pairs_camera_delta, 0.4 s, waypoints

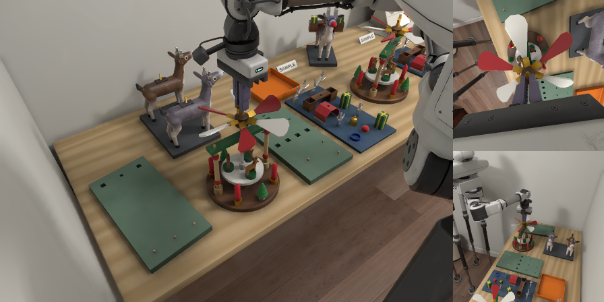R 34 -105 731, 4 74 68, -57 -54 62, 6. Base. Camera 679, -4 -74 -67

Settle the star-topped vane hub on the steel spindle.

position x=+0 y=+0 z=+0 rotation rx=+0.0 ry=+0.3 rz=+0.2 grip=+14 | base forward=+0 left=+0 turn_left=+0.0
